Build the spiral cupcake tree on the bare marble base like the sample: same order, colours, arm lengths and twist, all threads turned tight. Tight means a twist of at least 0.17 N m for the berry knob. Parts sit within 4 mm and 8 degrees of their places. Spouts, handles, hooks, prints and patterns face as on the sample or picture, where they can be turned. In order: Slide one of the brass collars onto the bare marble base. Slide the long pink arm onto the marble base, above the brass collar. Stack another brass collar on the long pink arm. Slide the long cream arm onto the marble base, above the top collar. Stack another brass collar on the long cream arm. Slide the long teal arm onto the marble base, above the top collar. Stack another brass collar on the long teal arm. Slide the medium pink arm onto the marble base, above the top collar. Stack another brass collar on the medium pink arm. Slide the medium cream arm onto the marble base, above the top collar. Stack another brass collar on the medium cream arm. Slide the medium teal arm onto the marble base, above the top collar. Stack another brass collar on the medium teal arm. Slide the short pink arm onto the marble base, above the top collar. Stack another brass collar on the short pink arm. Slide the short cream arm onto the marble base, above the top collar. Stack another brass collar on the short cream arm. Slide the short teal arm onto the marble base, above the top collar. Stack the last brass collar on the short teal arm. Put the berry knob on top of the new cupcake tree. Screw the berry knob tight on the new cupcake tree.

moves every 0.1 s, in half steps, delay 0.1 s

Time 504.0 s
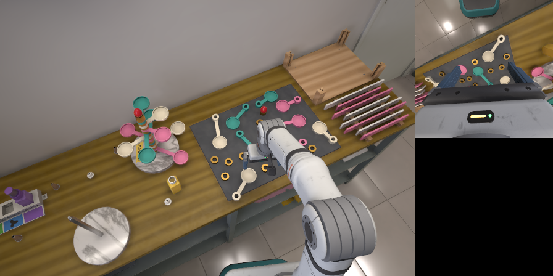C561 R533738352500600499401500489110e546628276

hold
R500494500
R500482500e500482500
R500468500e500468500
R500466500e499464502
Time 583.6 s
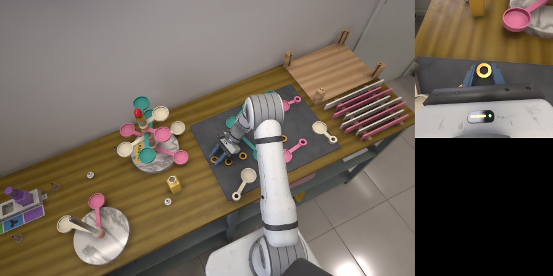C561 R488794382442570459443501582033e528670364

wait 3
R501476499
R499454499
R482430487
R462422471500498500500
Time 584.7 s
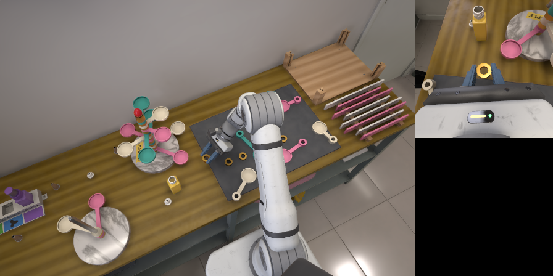C561 R480777376442571459443500582033e523654352

R418432442500498500500
R416432441
R417434439
R416434441
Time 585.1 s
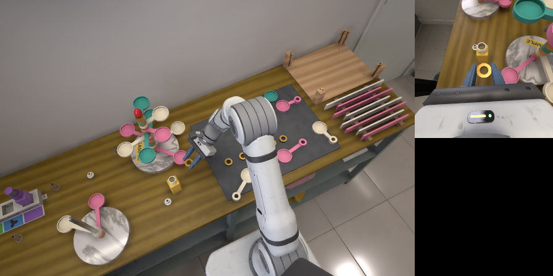C561 R462762364443571459442501581033e515643338

R419434441500498503500
R416436441
R415440440
R410444438
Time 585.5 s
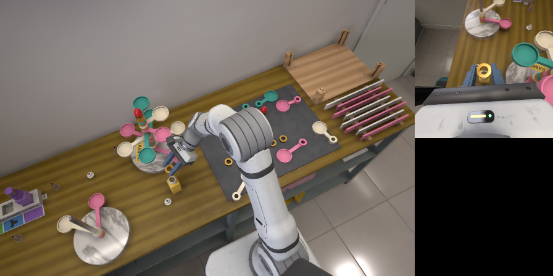C561 R445749352443571459441500581033e510636325

R410448438
R412448437
R412448437
R410448436
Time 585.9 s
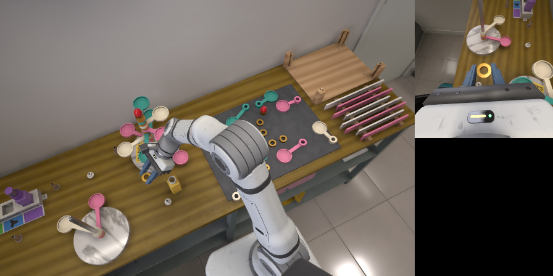C561 R427738339443571459441500581033e506632314

R409448437
R410450436499498501500
R412450437
R410452436
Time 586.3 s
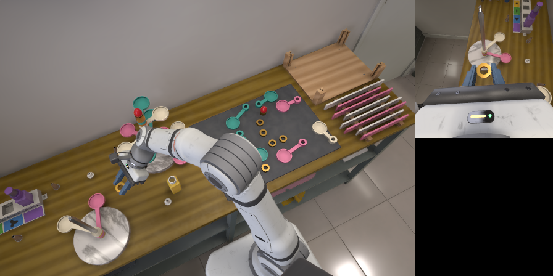C561 R409728326443571458441500581033e502630306

R409454437
R407456436
R409462437
R415472440
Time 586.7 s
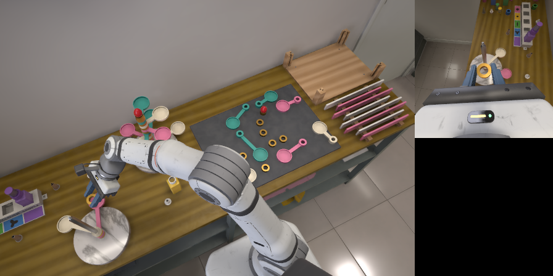C561 R391719314444571458440500580033e496631300

R435492453
R457510470
R479518487
R493518493
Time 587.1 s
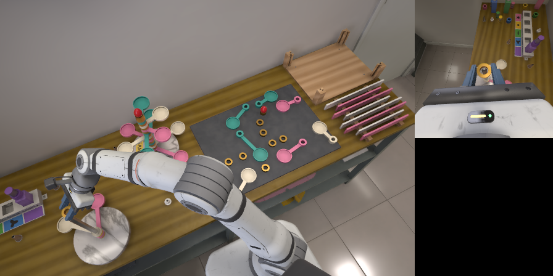C561 R377717304443571458440500580033e488635297

R500510497
hold
hold
hold
